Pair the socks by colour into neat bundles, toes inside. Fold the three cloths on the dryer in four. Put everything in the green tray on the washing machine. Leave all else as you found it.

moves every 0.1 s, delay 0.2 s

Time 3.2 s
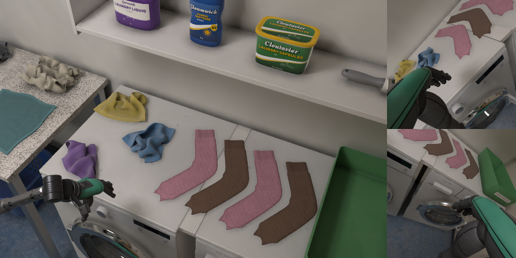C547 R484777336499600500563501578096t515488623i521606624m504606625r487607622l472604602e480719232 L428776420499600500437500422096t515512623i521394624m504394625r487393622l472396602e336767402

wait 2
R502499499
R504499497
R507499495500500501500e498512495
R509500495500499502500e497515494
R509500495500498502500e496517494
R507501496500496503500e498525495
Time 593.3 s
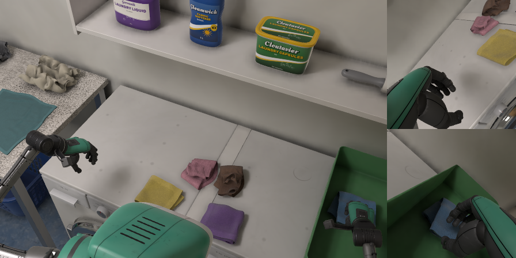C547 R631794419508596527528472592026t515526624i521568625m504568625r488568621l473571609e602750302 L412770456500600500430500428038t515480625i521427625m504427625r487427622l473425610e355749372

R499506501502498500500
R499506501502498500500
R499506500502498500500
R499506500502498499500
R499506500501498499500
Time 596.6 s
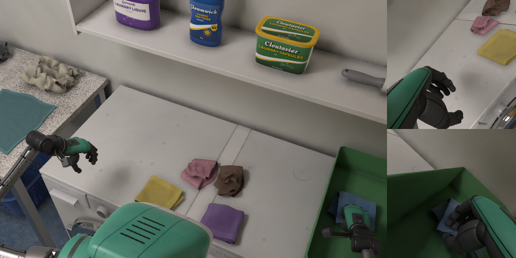C547 R630801422507594534520466592012t515532624i521559626m504560626r488561621l473562609e602751303 L412770456500600500430500428038t515480625i521427625m504427625r487427622l473425610e355749372

Rt500506500i500493499m500494500r500496500l500494500
Rt500507500i500494499m500494500r500496500l500494500
R500500500i500495499m500494500r500496500l500494500
Rt500508499m500493498r500496500
Rt500510499m500496498r500496500
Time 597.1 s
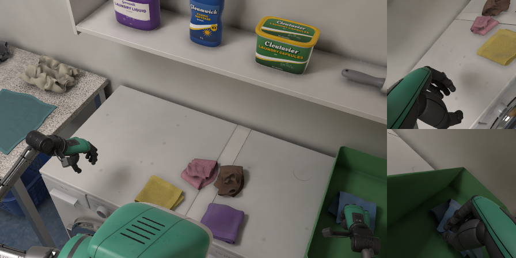C547 R630801423508594534520465592001t515536625i521550625m504554627r488555621l473553610e602751303 L412770456500600500430500428038t515480625i521427625m504427625r487427622l473425610e355749372

Rr500495500
Rt501519493i499493497m501491496r500495500
Rt503535484i498483492m502486493
Rt506544475i497478488m502483491
Rt506543476m500483491
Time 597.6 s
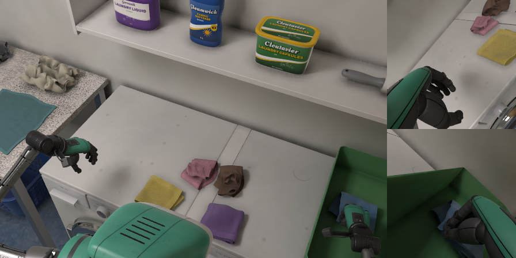C547 R630801423508594534520465592000t515540626i521548625m503553627r488549622l473549610e602751303 L412770456500600500430500428038t515480625i521427625m504427625r487427622l473425610e355749372

hold
hold
R500499500499500501500i497480489
R501497501498500501500
R501494501497500501500
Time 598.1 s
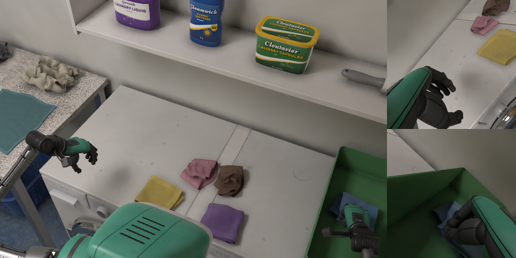C547 R630801423508594534520466592000t514542625i521547624m504553627r488547622l473549610e602751303 L412770456500600500430500428038t515480625i521427625m504427625r487427622l473425610e355749372

R500492502495501501500
R500491502494502502500
R499491503494502502500
R499492504495503501500
R497492505495504500500
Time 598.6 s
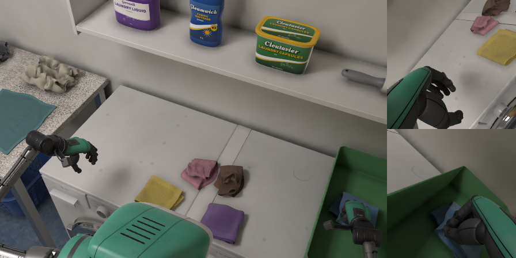C547 R630798423505597525522474594000t514542625i521547624m504553627r488547622l473549610e603751306 L412770456500600500430500428038t515480625i521427625m504427625r487427622l473425610e355749372

R496493505495505500500
R495493506495505499500
R494496506495505499500
R494497506496506499500
R493499507497506499500
